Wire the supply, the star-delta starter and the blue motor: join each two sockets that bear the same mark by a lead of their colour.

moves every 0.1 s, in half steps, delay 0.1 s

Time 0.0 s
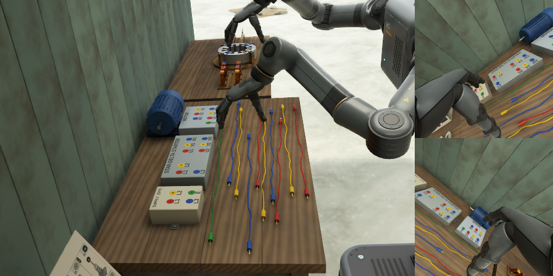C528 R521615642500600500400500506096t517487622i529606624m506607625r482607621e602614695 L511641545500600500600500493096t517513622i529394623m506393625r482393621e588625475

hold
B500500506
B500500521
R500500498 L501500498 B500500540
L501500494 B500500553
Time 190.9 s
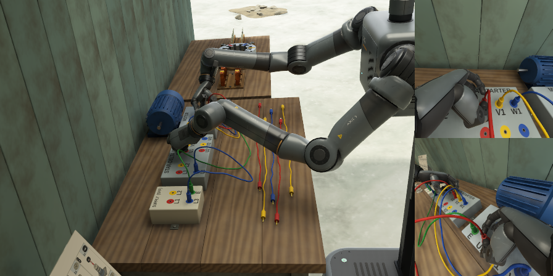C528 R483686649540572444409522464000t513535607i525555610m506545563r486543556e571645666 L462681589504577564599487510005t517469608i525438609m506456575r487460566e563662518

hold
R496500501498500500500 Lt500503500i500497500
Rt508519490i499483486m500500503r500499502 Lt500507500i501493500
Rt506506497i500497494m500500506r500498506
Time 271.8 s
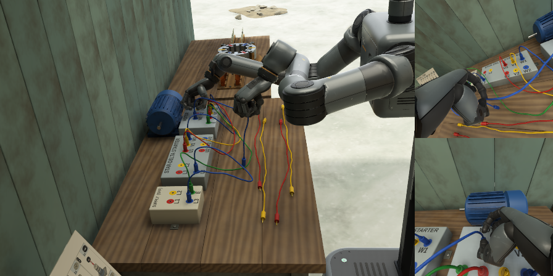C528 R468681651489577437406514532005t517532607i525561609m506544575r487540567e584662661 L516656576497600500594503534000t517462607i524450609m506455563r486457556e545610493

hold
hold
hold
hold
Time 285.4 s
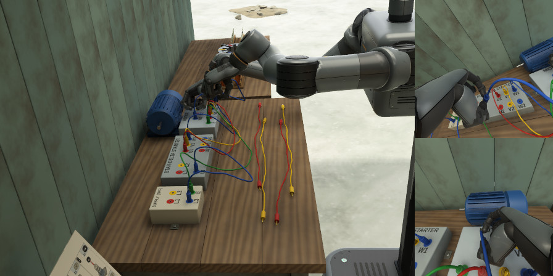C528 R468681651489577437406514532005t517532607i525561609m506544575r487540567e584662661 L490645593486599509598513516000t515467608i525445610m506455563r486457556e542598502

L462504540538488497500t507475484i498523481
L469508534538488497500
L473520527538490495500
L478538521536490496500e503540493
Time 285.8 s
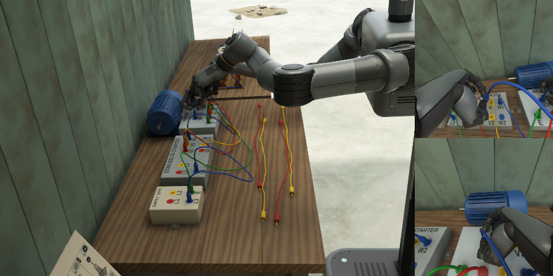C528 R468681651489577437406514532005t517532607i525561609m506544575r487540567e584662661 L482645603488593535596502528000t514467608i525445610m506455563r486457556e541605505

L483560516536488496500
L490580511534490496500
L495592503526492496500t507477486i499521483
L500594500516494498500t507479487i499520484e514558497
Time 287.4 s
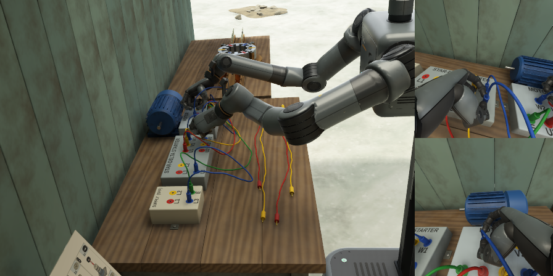C528 R468681651489577437406514532005t517532607i525561609m506544575r487540567e584662661 L478679608487576563593486535001t515467608i525445610m506454563r486457556e545629504

hold
hold
hold
L500504500504500499500
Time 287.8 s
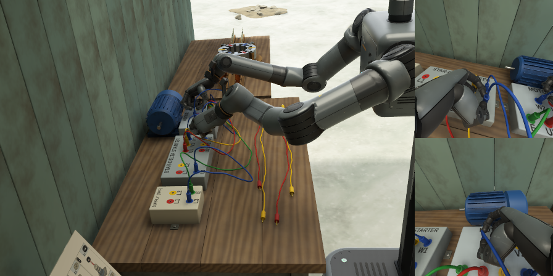C528 R468681651489577437406514532005t517532607i525561609m506544575r487540567e584662661 L478679608487576563593486535001t515467608i525445610m506454563r486457556e545629504

L500510498508500498500
L499514496510500500500
L500512498508498500500
L502508500
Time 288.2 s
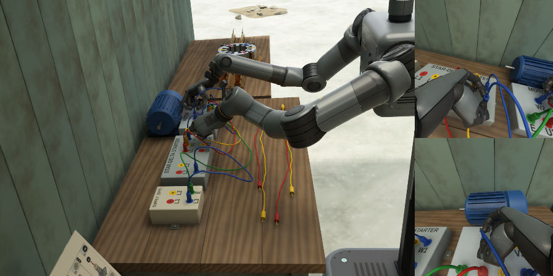C528 R468681651489576436406514532005t517532607i525561609m506544575r487540567e584662661 L478681608488573567593484534001t515467608i525445610m506454563r486457556e546631503

L500502500502500500500t504486493i499513491
L500500500
hold
hold
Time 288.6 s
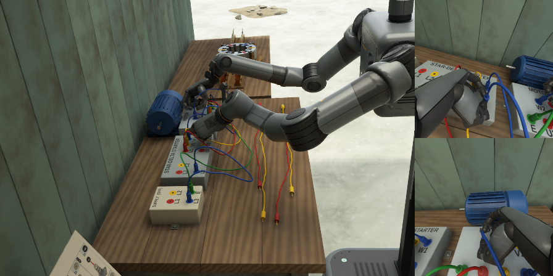C528 R468681651489576436406514532005t517532607i525561609m506544575r487540567e584662661 L478682608487572568592483535001t515467608i525445610m506454563r486457556e546633503

L502498500498500500500
hold
L500498502499500502500
L500500502499500502500
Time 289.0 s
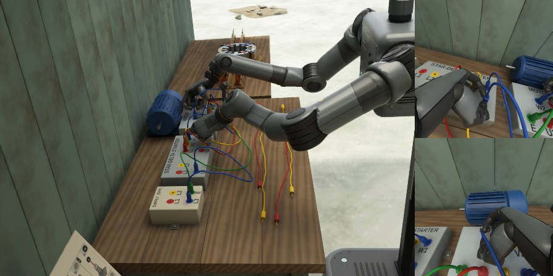C528 R468681651489576437406514532005t517532607i525561609m506544575r487540567e584662661 L478681608487572568592484535001t515467608i525445610m506454563r486457556e546632503

L500504500498500500500
L500506498
L500506500
L502508500
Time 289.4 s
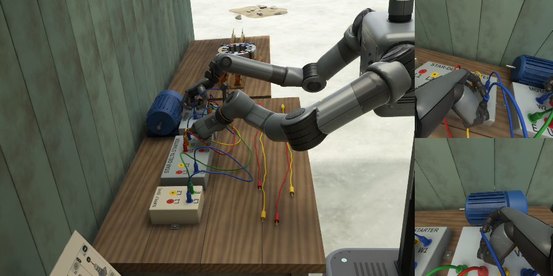C528 R468681651489577437406514532005t517532607i525561609m506544575r487540567e584662661 L478682608487573567592485535001t515467608i525445610m506454563r486457556e546633503

hold
hold
hold
hold
L500504500
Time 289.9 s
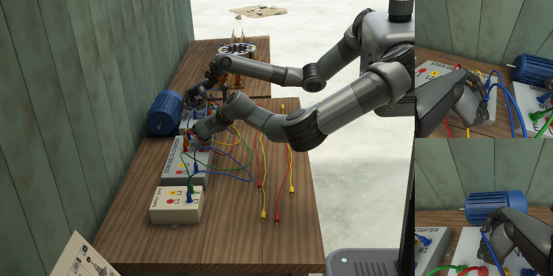C528 R468681651489577437406514532005t517532607i525561609m506544575r487540567e584662661 L478683608487573567592485535001t515467608i525445610m506454563r486457556e546633503

L498508500
L500510500
L500512498t504485492i499514491
L500514500t504482490i499516489
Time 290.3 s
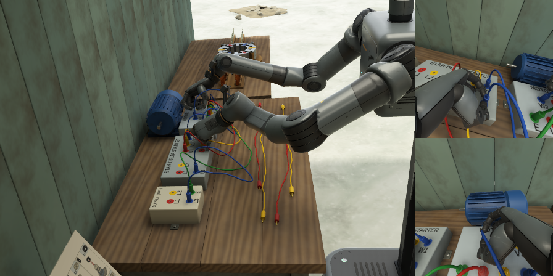C528 R469681651489577437406514532005t517532607i525561609m506544575r487540567e584662661 L478684608486573567592485535001t515467609i525445610m506454563r486457556e547634503

L500516500t505480489i499518487
Lt505477487i498520485
Lt506475485i498522483
L500508500t506473483i498524481
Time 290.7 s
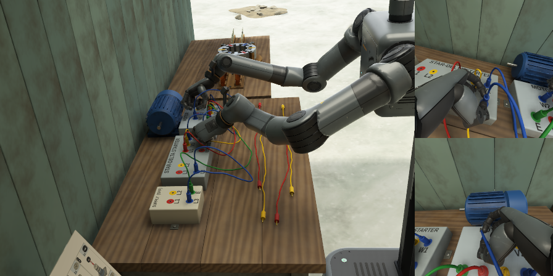C528 R469681651489577437406514532005t517532607i525561609m506544575r487540567e584662661 L478685608486573567592485535001t515467609i525445610m506454563r486457556e547635504

hold
hold
L500504498t506480489i499517487m500501503r500501502
L500500498t504492495i500504494m500500506r500503506
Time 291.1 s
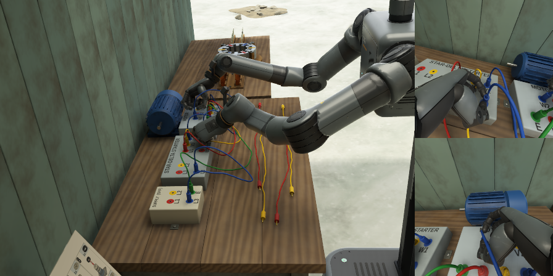C528 R469681651489577437406514532005t517532607i525561609m506544575r487540567e584662661 L478685608486573567592485535000t514467609i525445610m506454563r486457556e547635504

L500490500498500499500t503501499i501495499m500501509r500501506e494486501
L500480502494500499500t503502499i501493499m500500506r500502507e492480502
L501472504494500501500i501493500m500500505r500501505e491478504
L503474503494500499500t501502500i500496500m500501503r500501504
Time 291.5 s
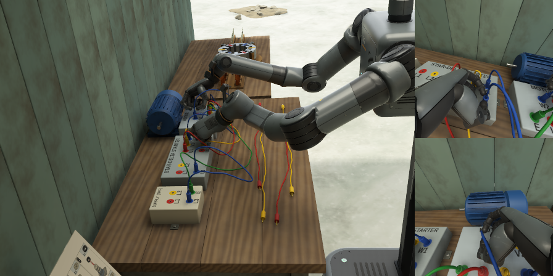C528 R468681651489577437406514532005t517532607i525561609m506544575r487540567e584662661 L478683608487575565592486535004t517468608i525440609m506455572r487460564e546633504

L502484501i500499500m500501503
Li500501500
L500500500t499500500
hold
hold
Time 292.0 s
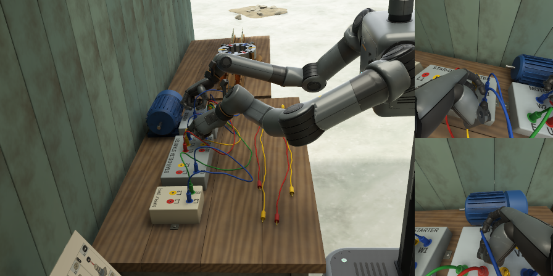C528 R468681651489577437406514532005t517532607i525561609m506544575r487540567e584662661 L478680608487576563592486536005t517469608i525439609m506456575r487460567e545630504

hold
Lt500495500i499504500
L500502500
Li499505500
L502500500498500500500t500497500i499505500
L502500500t500503500
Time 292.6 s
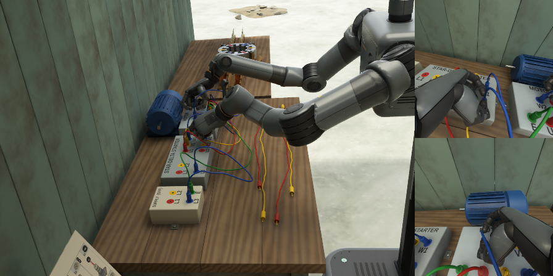C528 R468681651489577437406514532005t517532607i525561609m506544575r487540567e584662661 L478680608487576563592486536000t517465608i525443609m506456575r487460567e545630504

hold
Lt502490495i499509495m500500498r500500499
L500504500t504479488i499517487m500500497r500500497
L500516500t505475485i499520483
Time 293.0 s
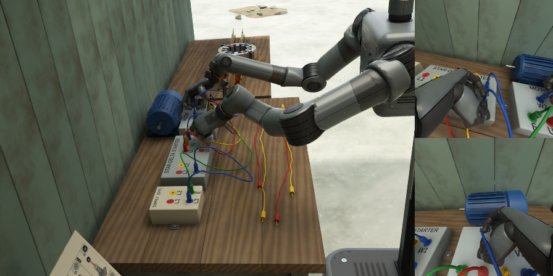C528 R468681651489577437406514532005t517532607i525561609m506544575r487540567e584662661 L478680608487577563592486536000t517466607i525446609m506456575r487460567e545630505

L500530500t505474483i498522480m500500497r500500497
L502542500t505474484i498522480m500500497r500500497
L500546500m500500497r500500497
L501538504i498522481m500500497r500500497
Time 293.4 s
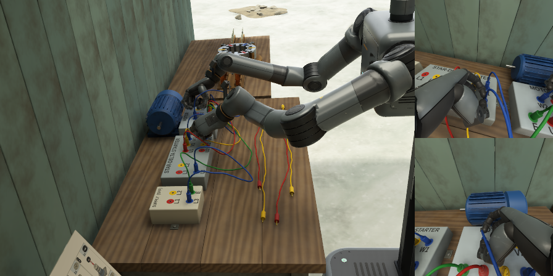C528 R469681651489577437406513532005t517532607i525561609m506544575r487540567e584661661 L478682608486576563592487536000t517464606i525446608m506456571r487460563e545632505

hold
Lm500500497r500500497
L500538502
L500536502t504480489i499518487
L500520500t501493497i499507496m500500501r500500501
